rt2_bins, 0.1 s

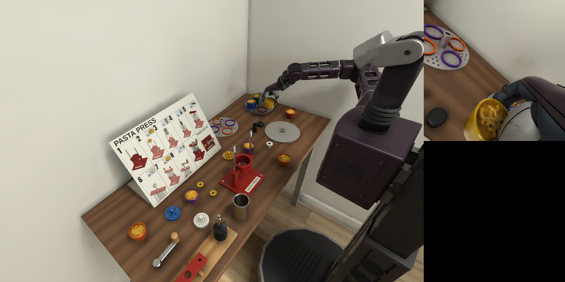R 531 -301 128, -1 1 -100, 100 8 0, 44, tips 13 11 105, 20 68 105, 5 67 105, -9 36 47, -18 35 43. Base. Camera 0 574 739, 58 -49 -65, -70 -71 -8

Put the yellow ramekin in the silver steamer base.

0 138 113 124 129 128 113 162 128 128 128 128 128 128 128 128 128 128 128 128 128 128 128 128 128 128
